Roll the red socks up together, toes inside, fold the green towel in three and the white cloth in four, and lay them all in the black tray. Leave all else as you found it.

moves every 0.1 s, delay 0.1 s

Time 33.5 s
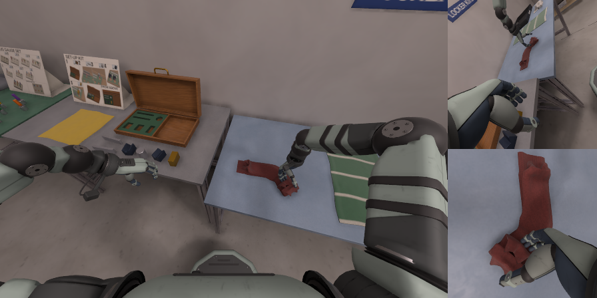C550 R579656329524578443470562572071t512498605i518581605m504581605r490581602e593551293 L437619312501600500413500451042t513488604i518433605m503433606r489433602e379562245 E500550

R504477494525500511500
R510479482530500513500e559491438
R514482473534500515500e560502424
R511492474532500515500e551517426
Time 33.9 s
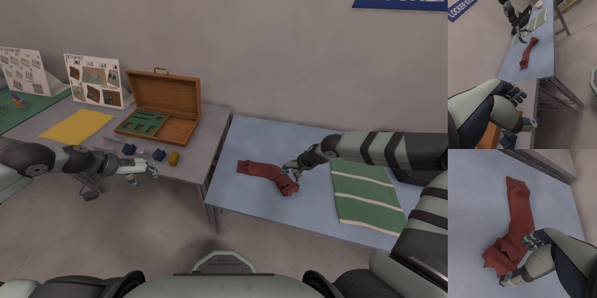C550 R581648326511597476462526589071t512498605i518581605m504581605r490581602e616547267 L437619312501600500413501451042t513488604i518433605m503433606r489433602e379562245 E500550

R507502479529500513500e538530438
R505509485526500512500e525532455
R505512486526500512500e518535465
R506515485528500513500e514543473
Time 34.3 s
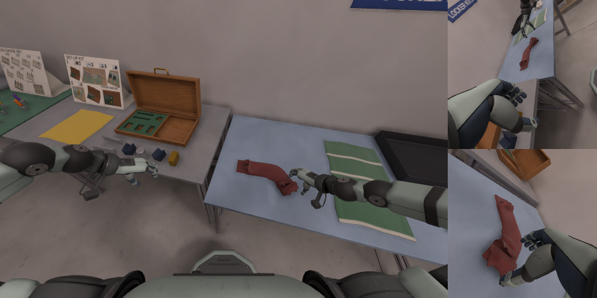C550 R583649320491598519462479590071t512498605i518581605m504581605r490581602e628560246 L437618313501600500413501451042t513488604i518433605m503433606r489433602e379562246 E500550

R507513487523500509500e508541483
R506508491513500504500e504521492
R503502497504500501500e501506498
R500500499
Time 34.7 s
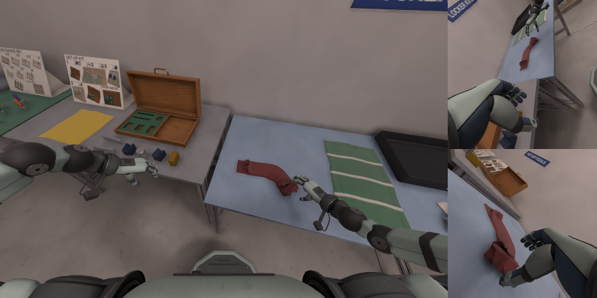C550 R584652317482588544465453581071t513498605i518581605m504581605r490582602e630570242 L437618313500600500413500451042t513488604i518433605m503433606r489433602e378562246 E500550

hold
hold
Re499496507
Re497494515
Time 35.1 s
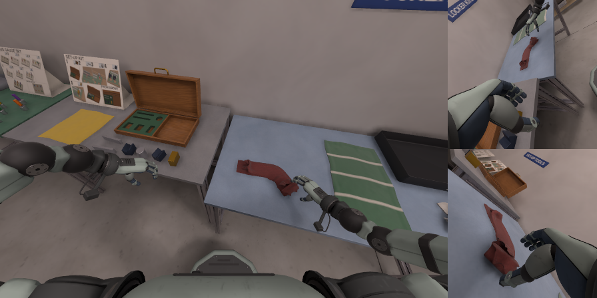C550 R584652316482588544466453581071t513498605i518581605m503581605r490582602e630570242 L437618313500600500413500451042t513488604i518433605m503433606r489433602e379562246 E500550

Re496493518
Re496492517
Re494492521
Re493492523
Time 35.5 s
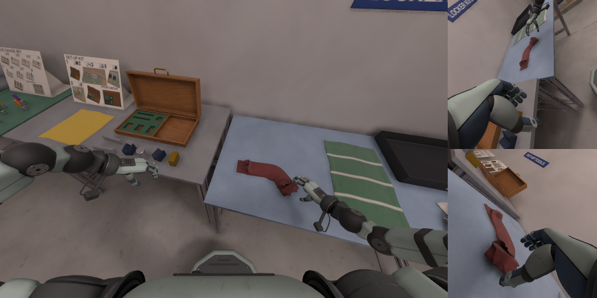C550 R584652316482588543466453581071t513498605i518581605m503581605r490582602e628566250 L437619313500600500413500451042t513488604i518433605m503433606r489433602e379562246 E500550

Re492492524
Re490494526
R500500499e488496528
R499501499i500498500m500498500r500498500e489497525
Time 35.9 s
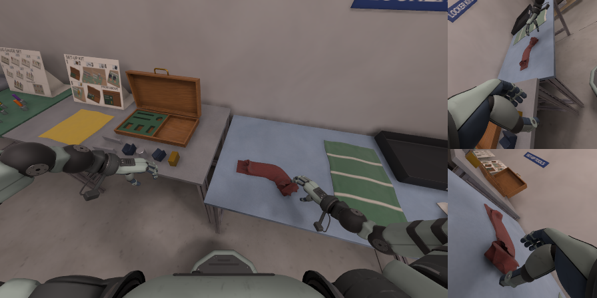C550 R584652316482588543466453581071t513498605i518581605m503581605r490582602e624564261 L437619313500600500413500451042t513488604i518433605m503433606r489433602e379562246 E500550

R499503501501499501500t500503500i500495500m500495500r500495500e495505512
R500506502503499502500m500495500e501514502
R500508502504499502500t500503500i500495500m500495500r500495500e505517495
R501510502505498502500t500503500i500495500m500495500r500495500e505519495
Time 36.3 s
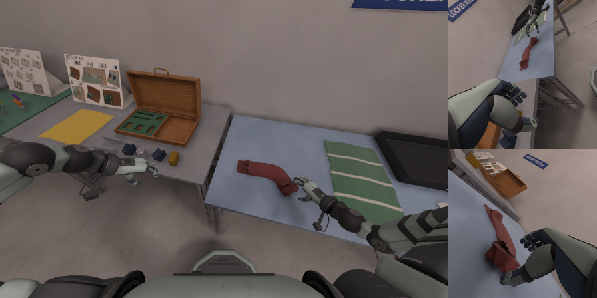C550 R584654317480587545466450580064t513500605i517577605m504577605r490577602e624568264 L437619313500600500413500451042t513488604i518433605m503433606r489433602e379562246 E500550

R501511503505498502500i500495500m500495500r500495500e504520496
R500510504505499502500t500503500i500495500m500495500r500495500e503521497
R499509505504499502500i500495500m500495500r500495500e501519499 Le500501501
R499509505504498502500t500502499i500495500m500495500r500495500e498517503
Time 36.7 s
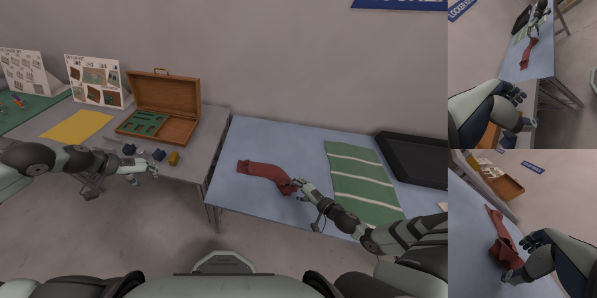C550 R584658319476583551465444575055t513503605i517571605m504571605r490571602e625576262 L437618313500600500413500451042t513488604i518433605m503433606r489433602e379562246 E500550

R497507507t500502500i500495500m500495500r500495500e497511506
R495505509t500503500i500495500m500495500r500495500
R496504506t500504500i500495500m500495500r500495500
R498504503t500504500i500495500m500495500r500495500
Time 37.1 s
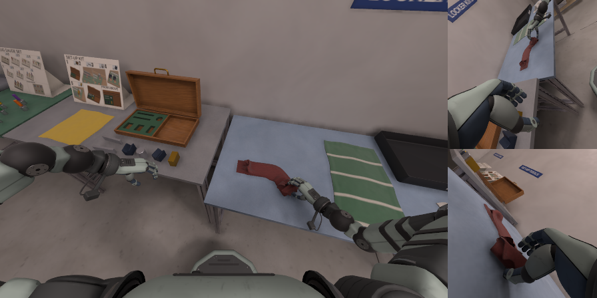C550 R583661323474581553465441573044t513509605i517565605m504565605r490565602e624580265 L437619313500600500413501451042t513488604i518433605m503433606r489433602e379562246 E500550

R499504501t500504500i500495500m500495500r500495500
R499503501t500504500i500495500m500495500r500495500
R500503501t500504500i500495500m500495500r500495500
Rt500504500i500495500m500495500r500495500
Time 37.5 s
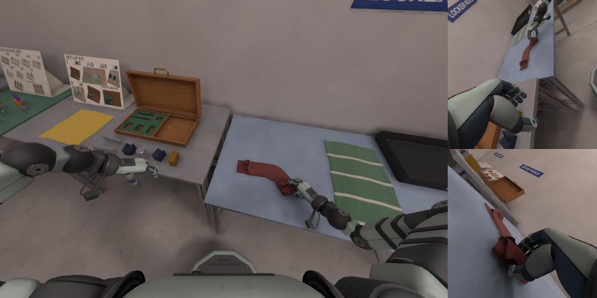C550 R582662324474581553465442573030t513516604i517559605m504559605r490559602e623581266 L437619313500600500413500451042t513488604i518433605m503433606r489433602e379562246 E500550

R499502500t499503500i500495500m500495500r500495500
R499502500t499503500i500495500m500495500r500495500
R499502500t500503500i500495500m500495500r500495500
R500502500t500503501i500494500m500495500r500495500
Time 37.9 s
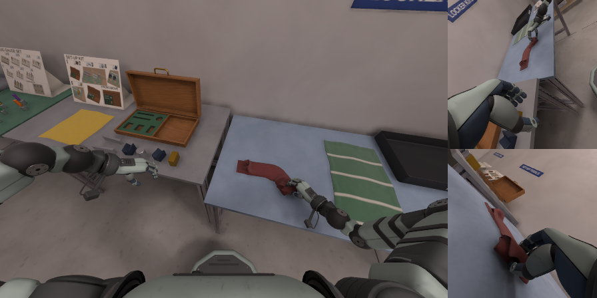C550 R582663324474581553465442573019t513521604i517553605m504553605r490553602e623582266 L437619313500600500413500451042t513488604i518433605m503433606r489433602e379562246 E500550

R500502501t500503501i500494500m500495500r500495500
Rt500503501i500494500m500495500r500495500
R499501500t500504500i500494500m500494500r500495500
Rt500505500i500493499m500494500r500495500
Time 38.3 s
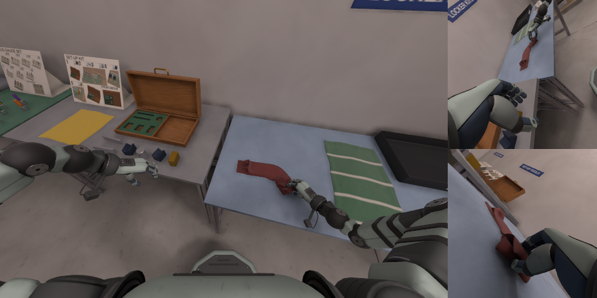C550 R582664324474581553465442573009t513526605i517547606m504548606r490548602e623582267 L437619313500600500413501451042t513488604i518433605m503433606r489433602e379562246 E500550

Rt500505500i500492498m500494499r500495500
R499498500499500499500t500504500i500492498m500493499r500495500
R499492502493500496500t500503499i500497499m500494499r500494500
R497485503487499494500t501511497i499493498m500496498
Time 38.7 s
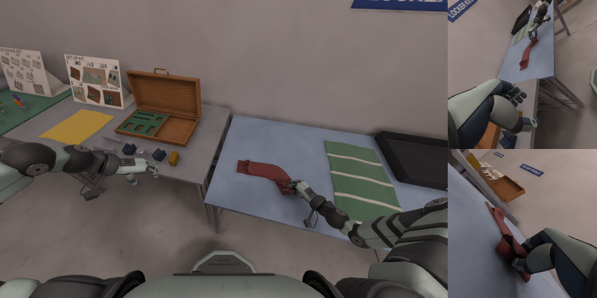C550 R582663324475582551464443574005t512526606i518544606m503544607r490542603e623578267 L437619313500600500413500451042t513488604i518433605m503433606r489433602e379562246 E500550

R494481505482498491500t502520494i499490496m500494496
R493480507478498489500t502524492i498488495m500493496
R493480511475498487500
R490484518470497484500t502523492
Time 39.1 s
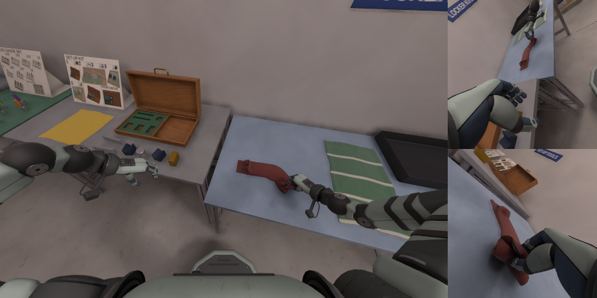C550 R580656327486596525456471585003t512527605i515543606m502542606r490539603e615553274 L437619313500600500413500451042t513488604i518433605m503433606r489433602e378562246 E500550

R487489524466497480500
R484494529464498478500
R483501529463498478500
R484508526465498480500m502494497
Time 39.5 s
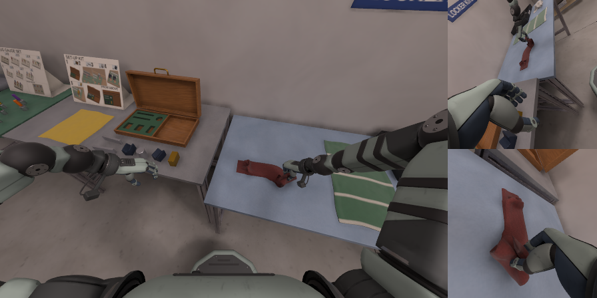C550 R576653336513596477453527584003t512527606i514543605m502541606r490538603e582540293 L437619313500600500413500451042t513488604i518433605m503433606r489433602e379562246 E500550

R486512523468499481500
R488515518475499485500
R489516515482499490500i502487495
R494511509491500494500
